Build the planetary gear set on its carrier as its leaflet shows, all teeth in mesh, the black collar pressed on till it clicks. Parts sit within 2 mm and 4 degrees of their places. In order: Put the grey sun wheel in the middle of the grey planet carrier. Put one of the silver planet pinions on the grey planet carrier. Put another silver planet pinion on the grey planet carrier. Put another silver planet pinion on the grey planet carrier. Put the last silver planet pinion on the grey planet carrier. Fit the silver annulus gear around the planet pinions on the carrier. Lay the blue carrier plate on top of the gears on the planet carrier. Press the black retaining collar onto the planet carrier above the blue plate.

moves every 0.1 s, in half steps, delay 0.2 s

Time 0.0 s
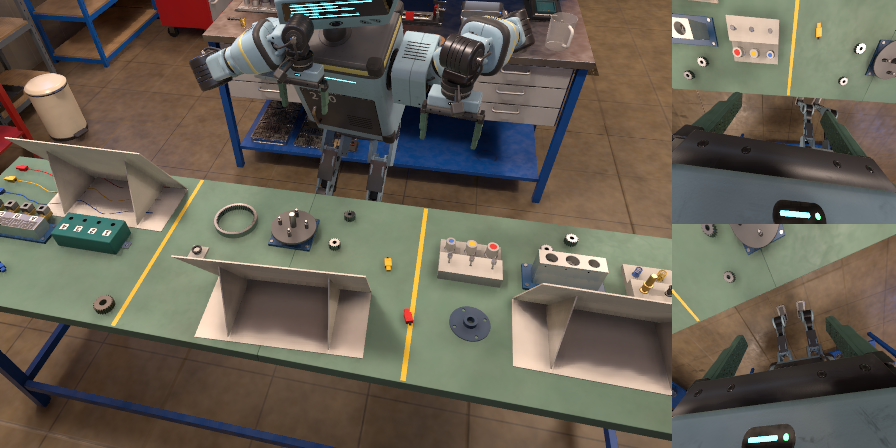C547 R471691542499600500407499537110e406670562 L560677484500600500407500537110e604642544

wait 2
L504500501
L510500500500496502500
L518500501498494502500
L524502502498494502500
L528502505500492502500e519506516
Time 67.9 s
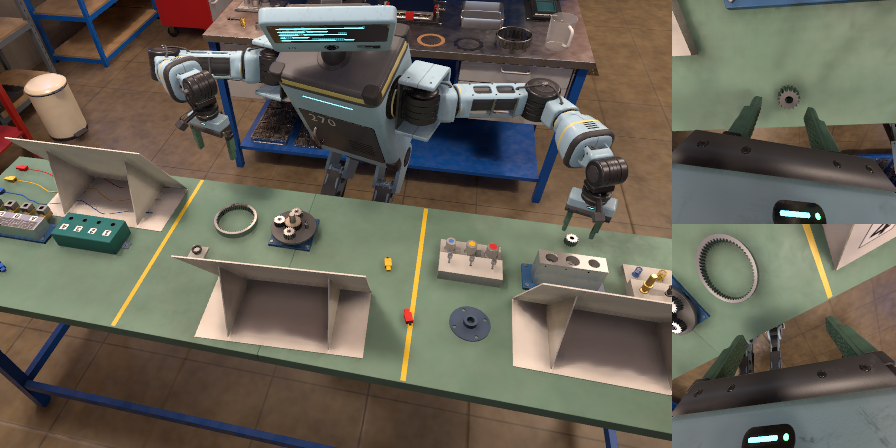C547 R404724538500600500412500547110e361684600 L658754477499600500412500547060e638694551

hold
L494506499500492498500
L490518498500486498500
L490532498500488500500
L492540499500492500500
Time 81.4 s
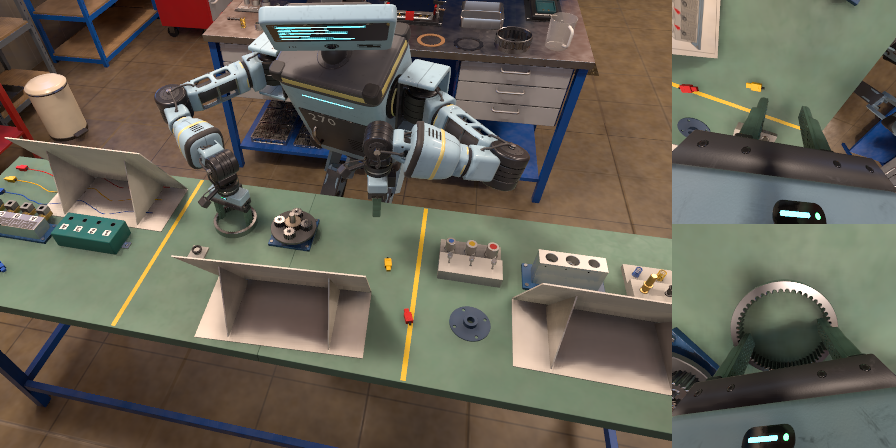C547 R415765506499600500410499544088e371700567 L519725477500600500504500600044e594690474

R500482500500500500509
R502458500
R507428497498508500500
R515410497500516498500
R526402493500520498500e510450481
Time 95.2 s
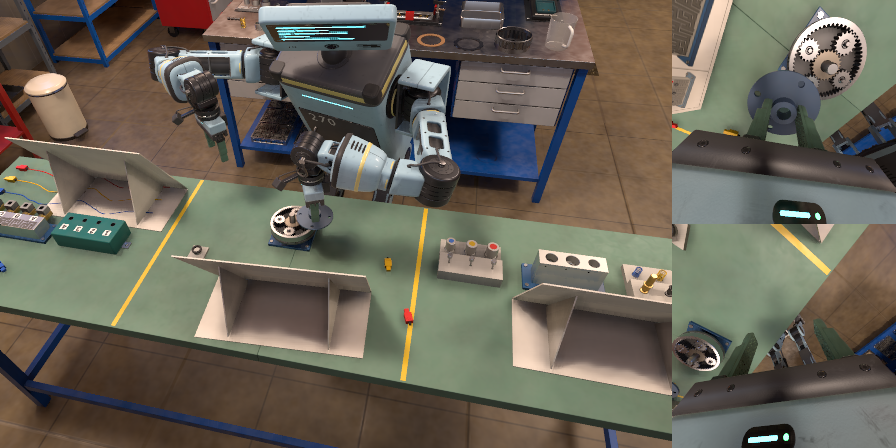C547 R405724538500600500442500582079e361683599 L473731483500600500484499599033e544691465

L455538532e453518510
L479542516500502502500
L495528505
L502514500
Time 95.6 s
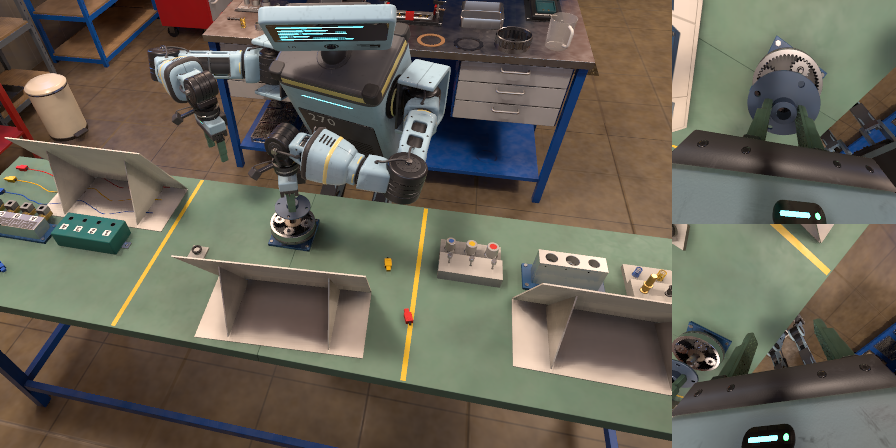C547 R404724538500600500442500582079e361684599 L460737492500600500488500599033e533693467

hold
L500498500
hold
hold
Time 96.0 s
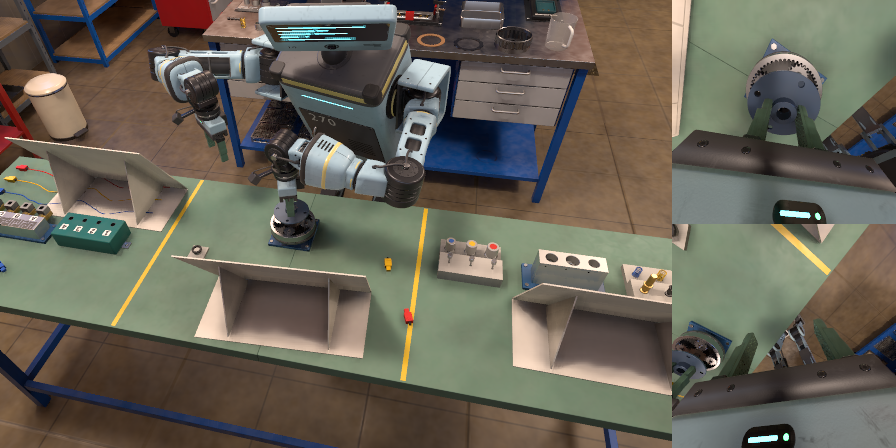C547 R405724538500600500442500582079e361684599 L460739492499600500489500599033e533695467

L500502500
L500506500500500498500
L500508502
L500510502498500498500
L500510500
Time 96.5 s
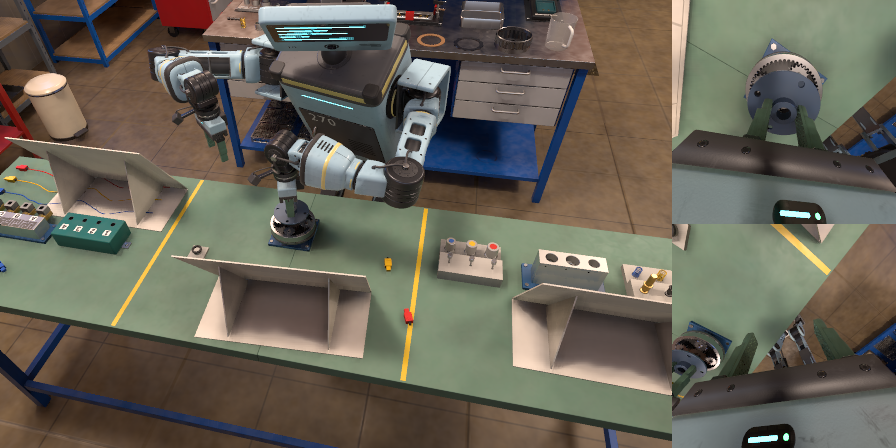C547 R405724538500600500442500582079e361684599 L460740492500600500489500599033e533695467

L500510500
L500510500
L502510500
L500510500
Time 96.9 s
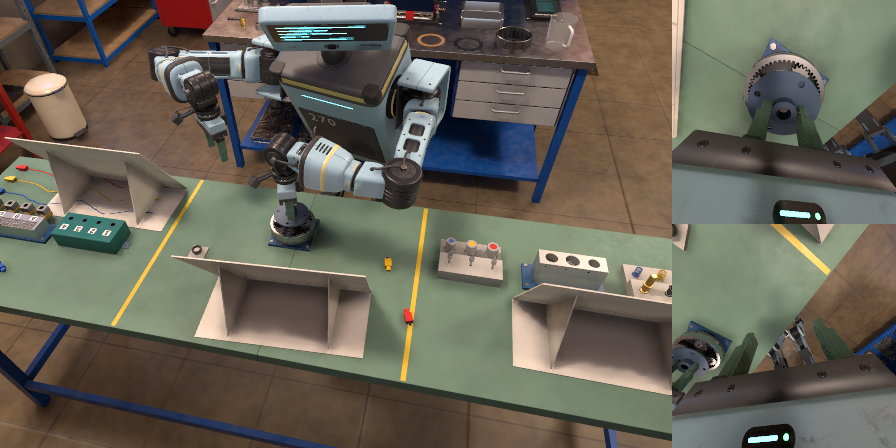C547 R405724538500600500442500582079e361684599 L460743492501600500488501599033e532697467

L500508500
L500508500
L500510500
L500510500
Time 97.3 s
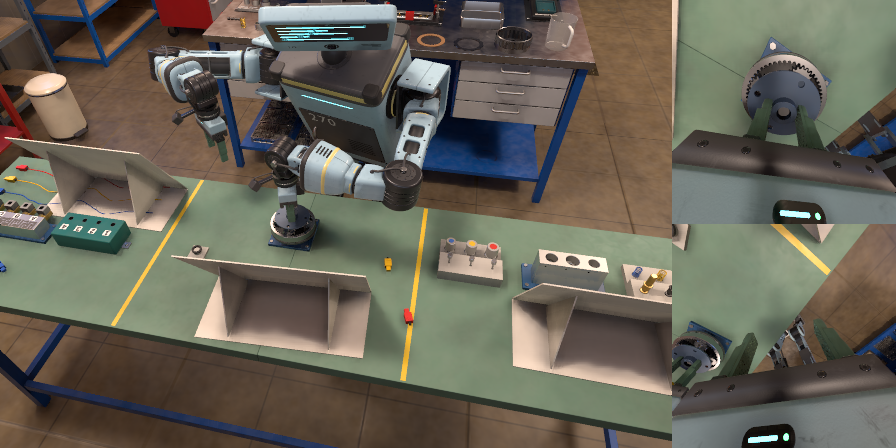C547 R405724538500600500442500582079e361684599 L460745492501600500488500599033e532698467

L500510500
L500510500
L500510500
L500506500
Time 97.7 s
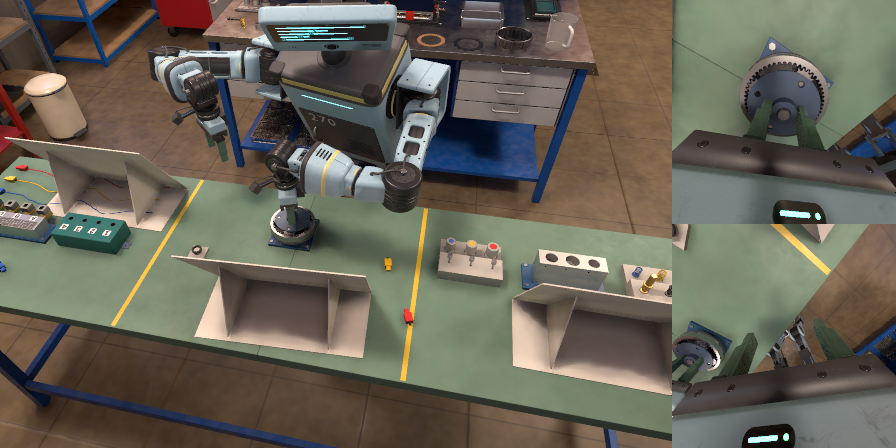C547 R405724538500600500442500582079e361684599 L460748492501600500488500599033e533699468

hold
hold
L500502500502500500515
hold
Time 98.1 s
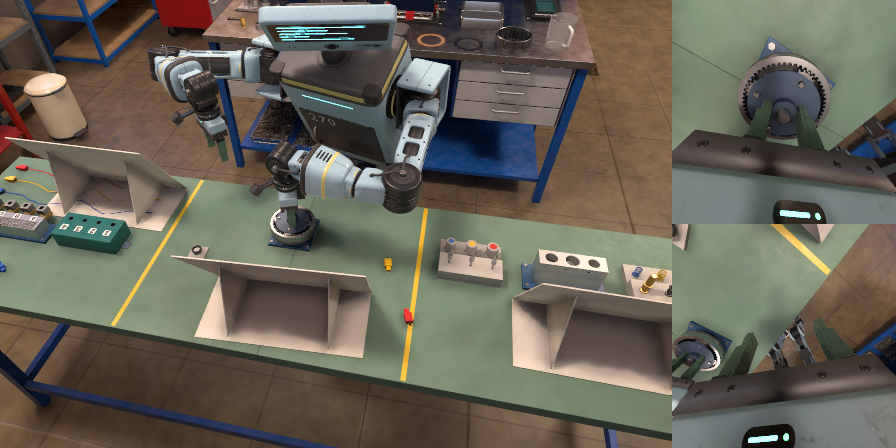C547 R405724538500600500442500582079e361684599 L460749492501600500489501599033e533700468

hold
hold
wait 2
R496504479500500500473 L500480500
R491510451 L504460499
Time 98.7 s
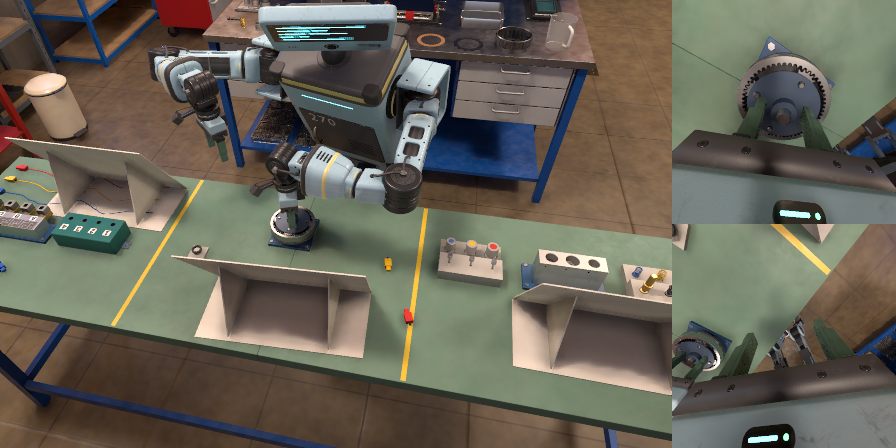C547 R405724538500600500442500582079e361684599 L460749492501600500489500599048e533700468

R487518426500502500500 L521442494
R484522410e512500435 L545434488e541460489
R484522401500502500500 L568446482
R482520401 L586464477
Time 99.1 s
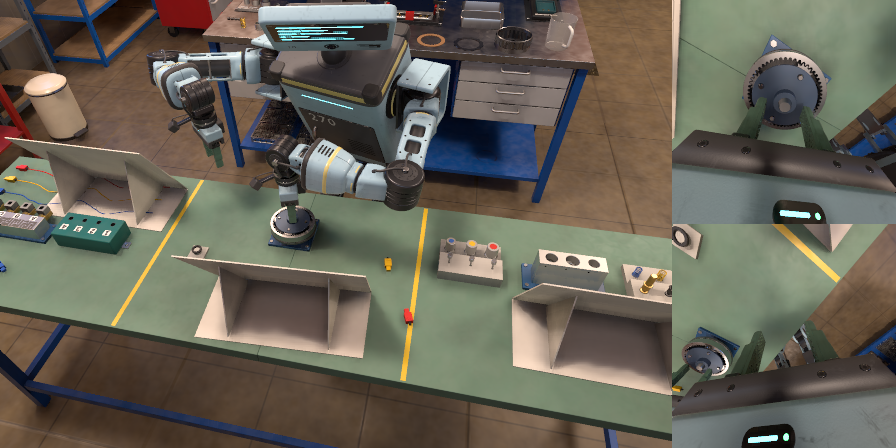C547 R402727526500600500443500582052e363684588 L464740491501600500489500599048e537694466

R482524399498504502500 L594478475
R482524399 L596480475500500500500
R482524399498502500500 L596480475
R482522399498502500500e543500423 L596478475
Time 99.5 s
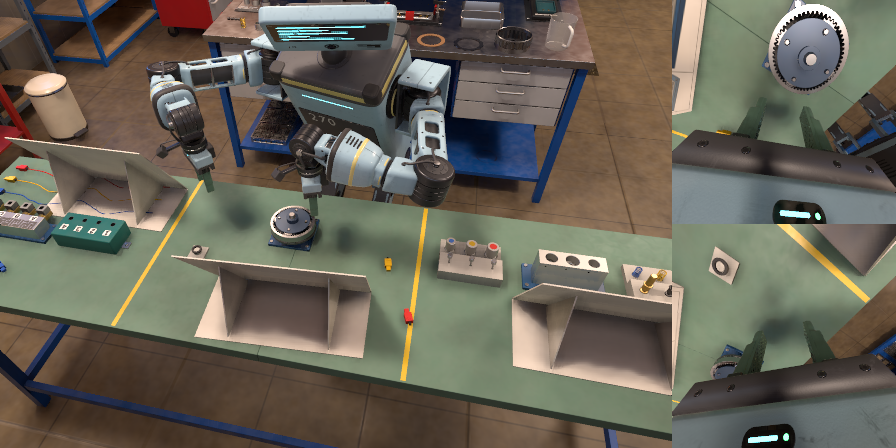C547 R398732504500600500445500583052e368686571 L482732486500600500489500599048e557692464

R482524401500504502500 L594480475
R483528405 L594482475
R487546428 L588484478
R490556453 L575484481500500500500e578490531
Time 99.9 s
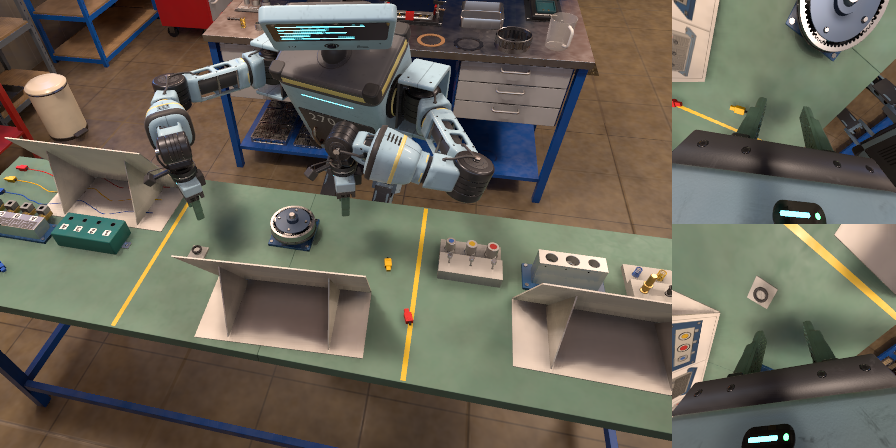C547 R394738483500600501446499584052e379688555 L503727481500600500489500599048e580691468

R494550479498502500500 L553488488
R497534493 L534492492
R498516498 L515496495
hold
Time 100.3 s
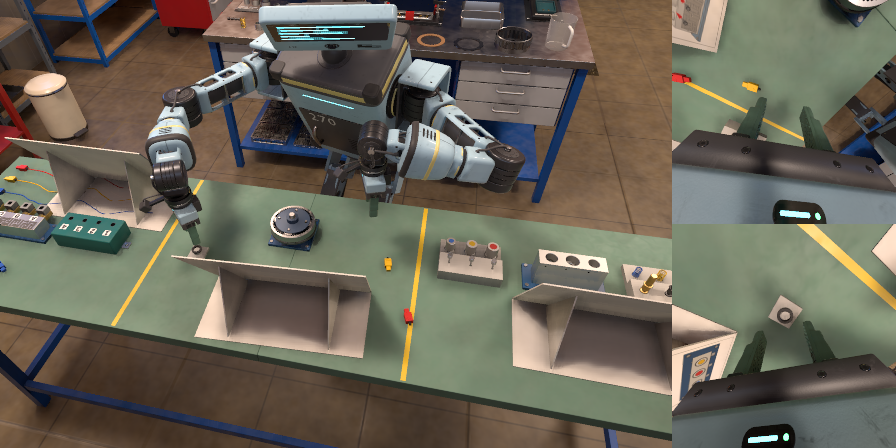C547 R393748474500600501447500585052e383693550 L518724477500600500489500599048e593690474

hold
hold
hold
R500516502
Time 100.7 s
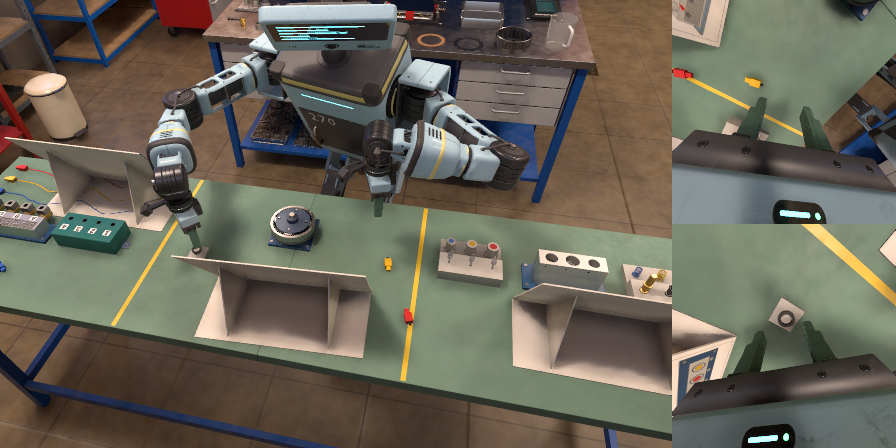C547 R393749474500600500447500585052e383693550 L519724477500600500489500599048e593690474

R498532502
R495544503 L500500500
R496544501
R498538502500500502500
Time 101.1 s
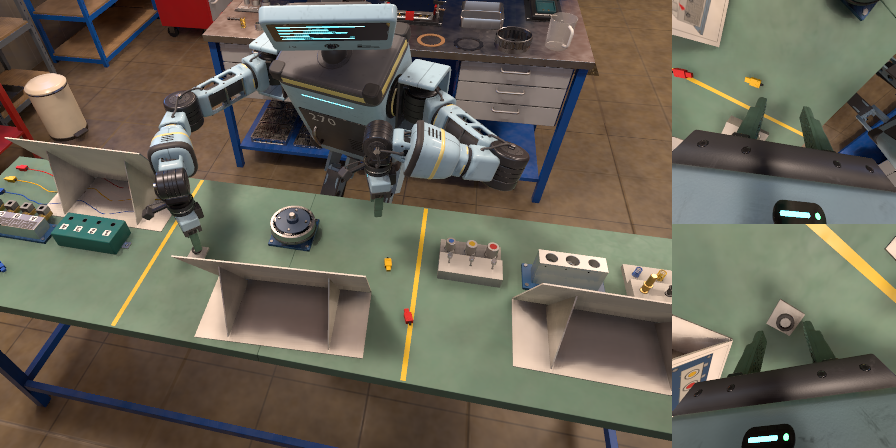C547 R392755474500600500447500585052e383697550 L519724477500600500489500599048e593690474

R500522500
R502510500
hold
hold
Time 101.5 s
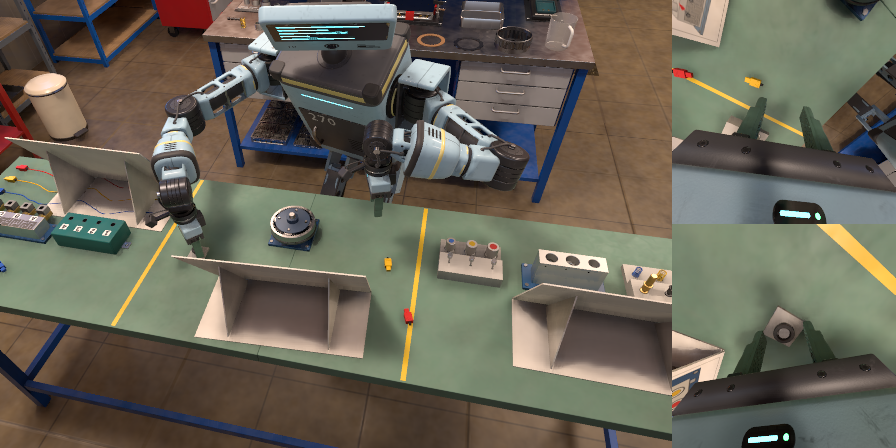C547 R392761474499600500447500585052e383699550 L519724477500600500489500599048e593690474

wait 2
R500500500500500500460
R500500500500500500460
R500500500500500500460
R500500500500500500466
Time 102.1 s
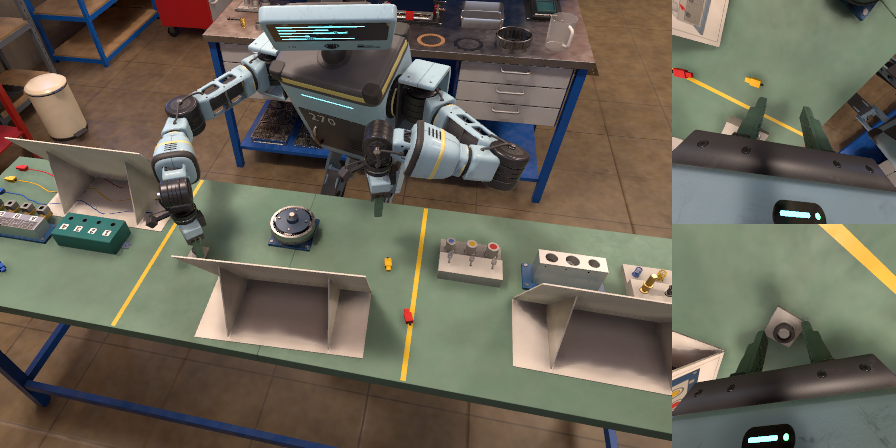C547 R392761474499600500447500585034e383700550 L519724477500600500489500599048e593690474

hold
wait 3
R500478500e498482500
R504456501e496470501
R527436507
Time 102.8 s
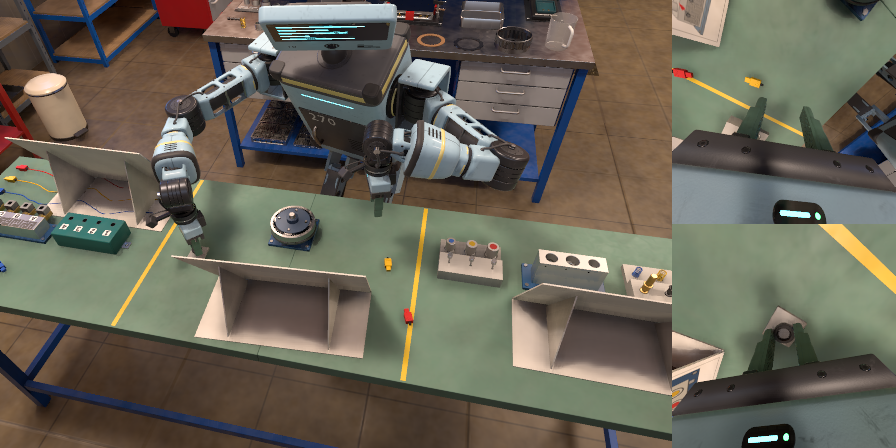C547 R392761474499600500447500585027e383698550 L519724477500600500489500599048e593690474

R554432514
R578444521
R593466526500500498500
R599474527
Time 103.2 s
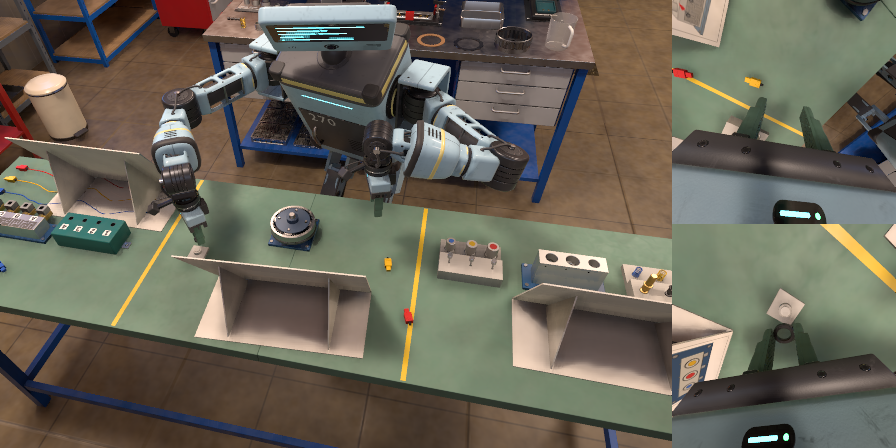C547 R400747476499600499447500585027e382692551 L519724477500600500489500599048e593690474

R601476527e512484488
R603476527e520482481
R603476527e522484480
R601478527e529484473
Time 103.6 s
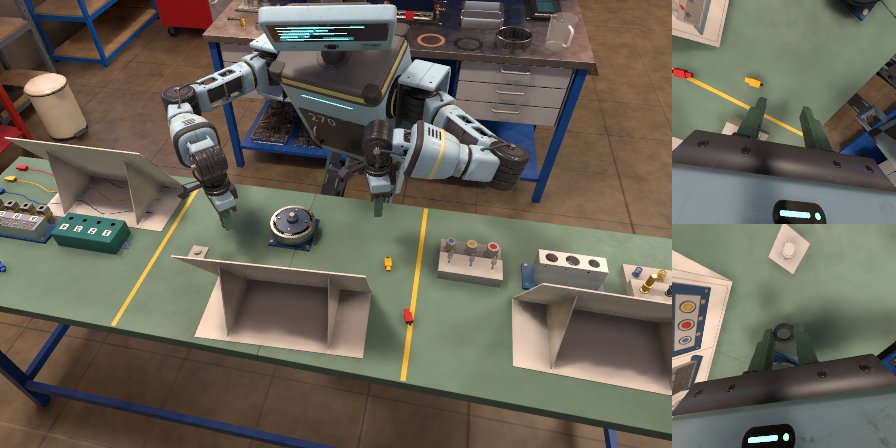C547 R425740483500600499447500585027e385689549 L519724477500600500489500599048e593690474

R601480527
R601476527
R599482527
R579508521
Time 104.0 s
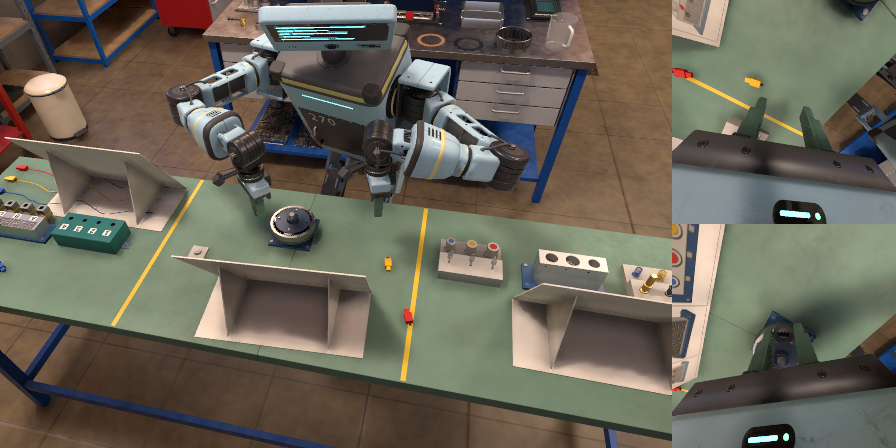C547 R444736488500600499447500585027e392686542 L519724477500600500489500599048e593690474

R556534515
R529540507500500498500
R510532502
R500518500
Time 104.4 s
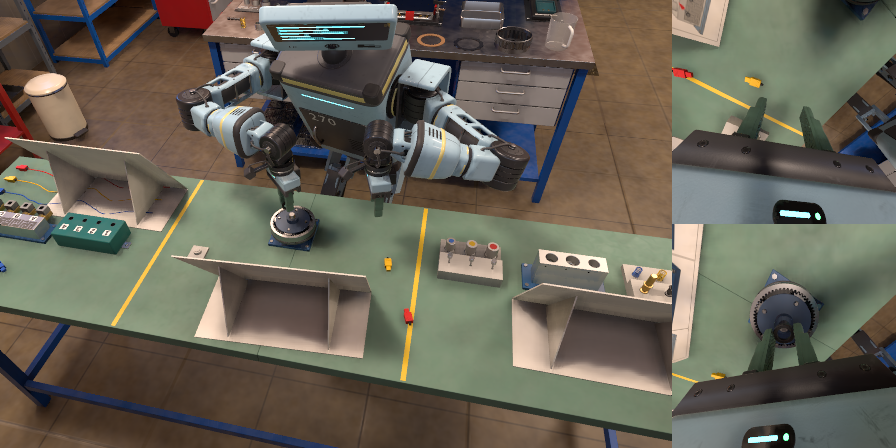C547 R460740493500600500447500585027e398688538 L519724477500600500489500599048e593690474

hold
hold
hold
hold
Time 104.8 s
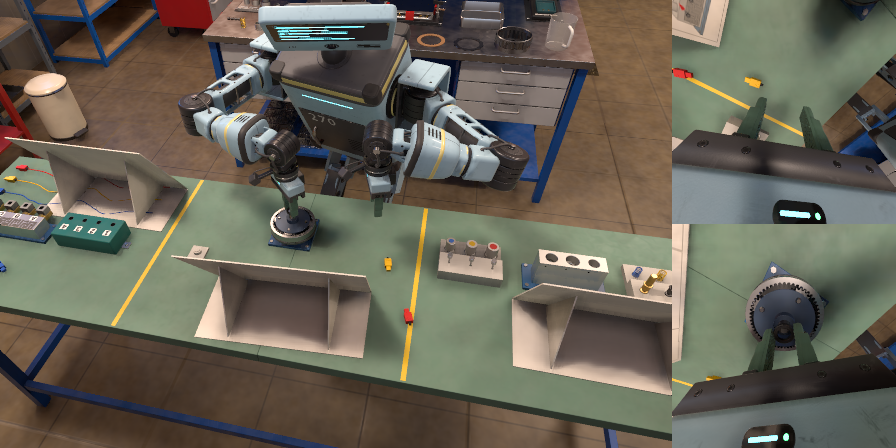C547 R460742493500600500447500585027e398690538 L519724477500600500489500599048e593690474

R498502500
R498506500
R498510500
R500512500
R500512500
R500512500
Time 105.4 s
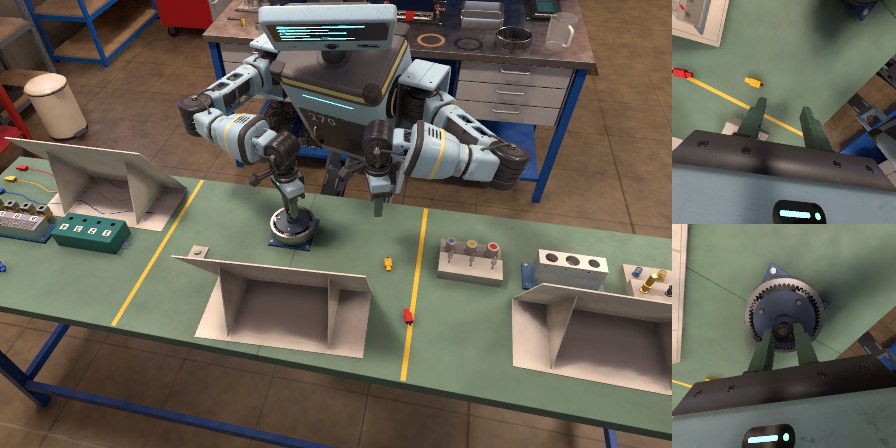C547 R459744493500600500447500585027e398691538 L519724477500600500489500599048e593690474

R500510500
R500510500
R500512500
R498514500
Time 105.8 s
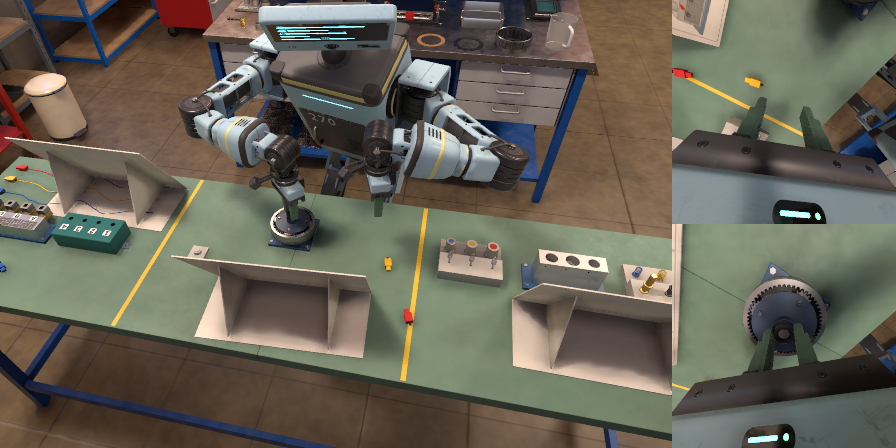C547 R460746493500600500447501585027e398692538 L519724477500600500489500599048e593690474

R498510500
hold
hold
R498502500e498494502
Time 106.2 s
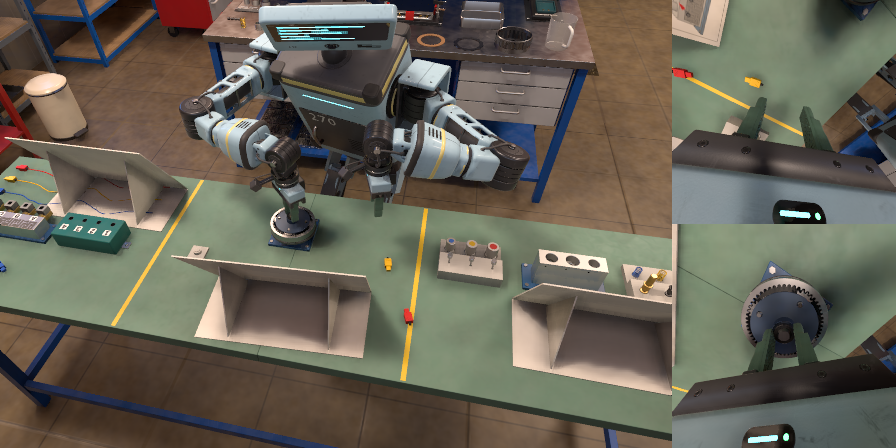C547 R460748493500600500447500585027e398693538 L519724477500600500489500599048e593690474

R498498500
hold
hold
hold
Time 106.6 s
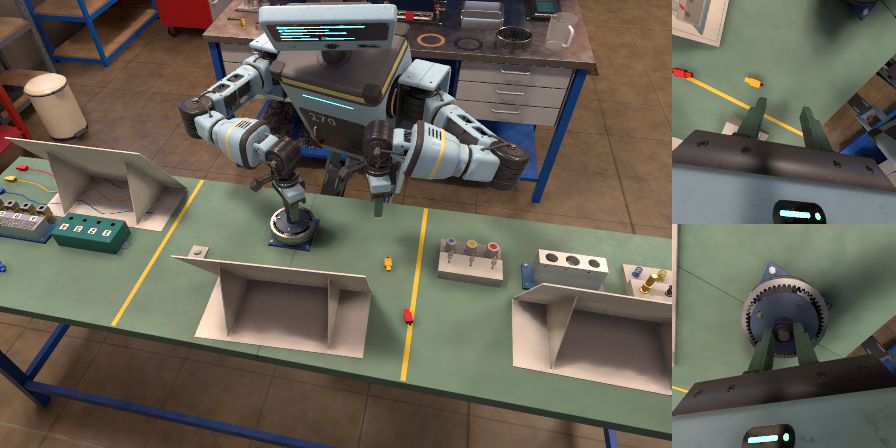C547 R460748493500600500447500585027e398692538 L519724477500600500489500599048e593690474

R498498500500500500518
hold
hold
hold
hold
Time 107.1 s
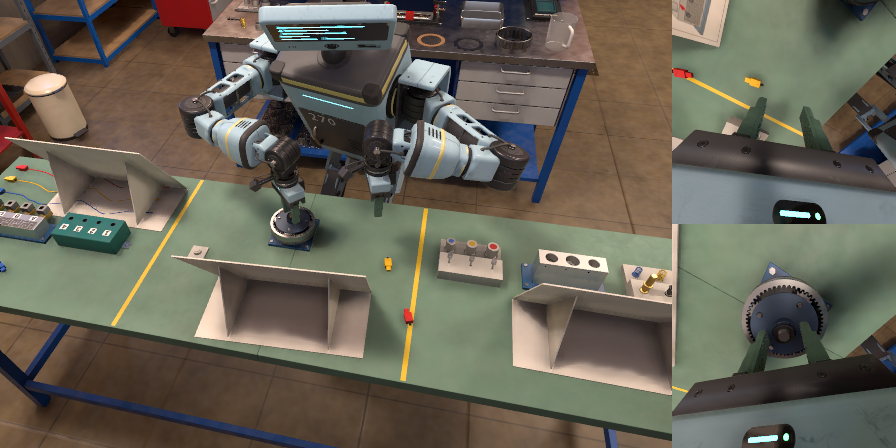C547 R459747493500600500447500585045e398692538 L519724477500600500489500599048e593690474

hold
R500482500
R500460502
R493438513
R487426528
R478422541e471452527
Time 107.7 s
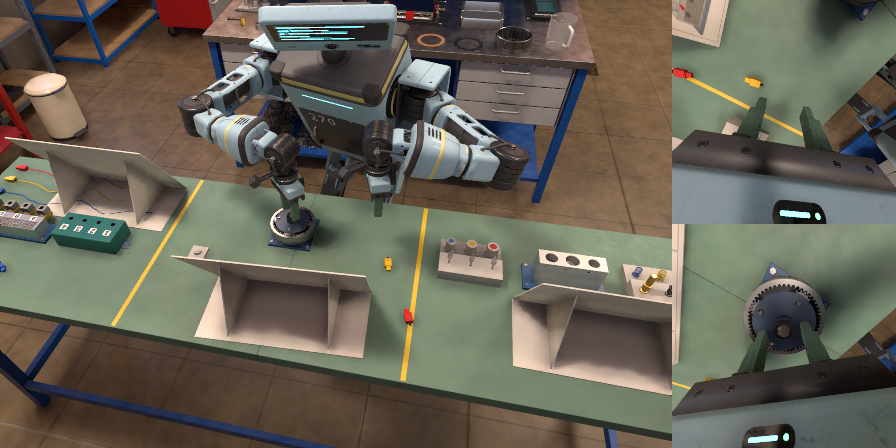C547 R459741493500600500447500585045e397688539 L519724477500600500489500599048e593690474

R472424550e465458532
R474434550e467464533
R477448545
R484460532
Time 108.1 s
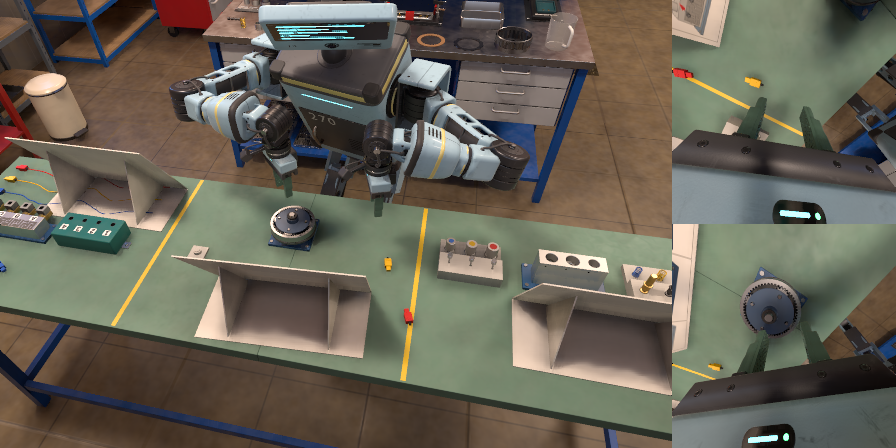C547 R454723504500600499447501585045e390679545 L519724477500600500489500599048e593690474

R490478521
R494490509
hold
hold
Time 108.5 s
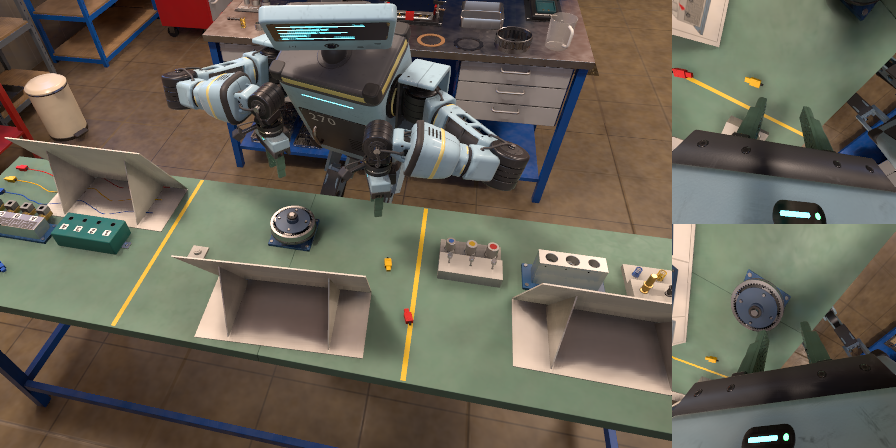C547 R451717509500600499447501585045e387676548 L519724477500600500489500599048e593690474

R502500500
hold
R500500500
hold
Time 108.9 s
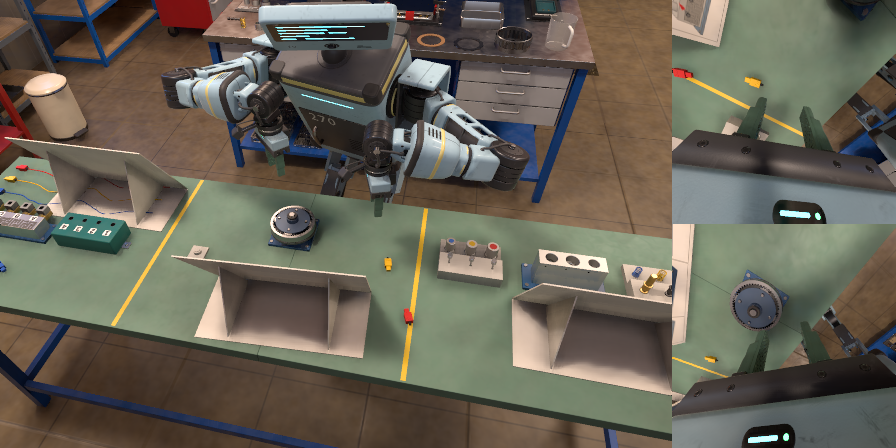C547 R451717509500600500447500585045e387676548 L519724477500600500489500599048e593690474

hold
hold
hold
hold
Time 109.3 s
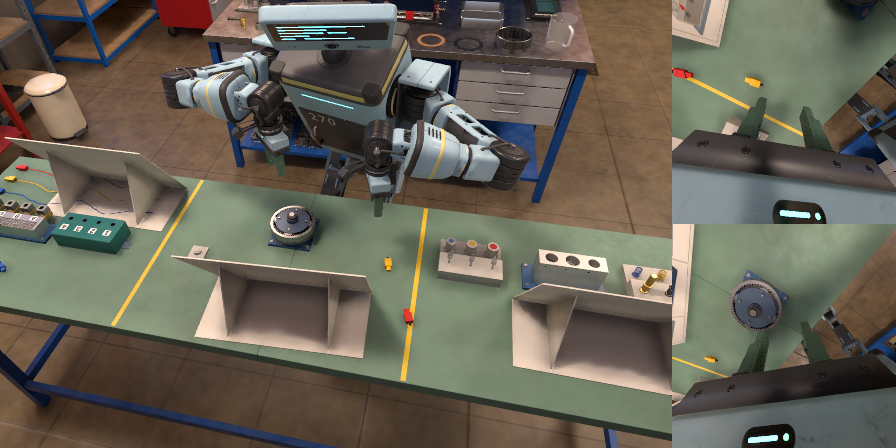C547 R451717509500600500447500585045e387676548 L519724477500600500489500599048e593689474

hold
hold
hold
hold
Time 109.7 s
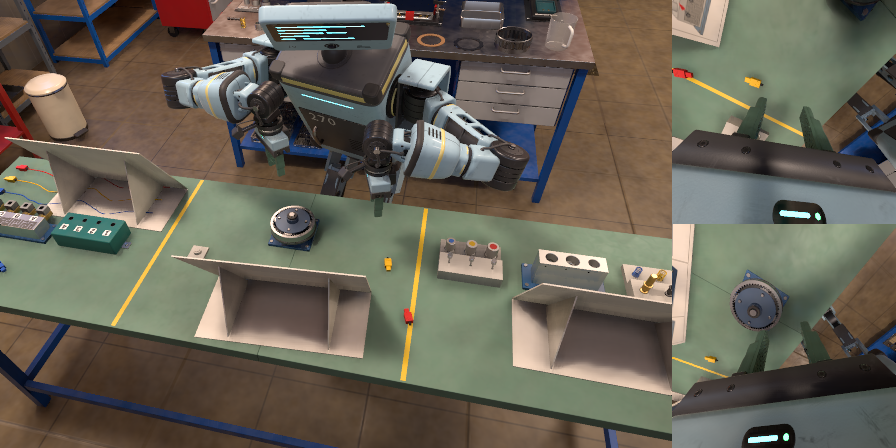C547 R451717509500600500447500585045e387676548 L519724477500600500489500599048e593689474

done
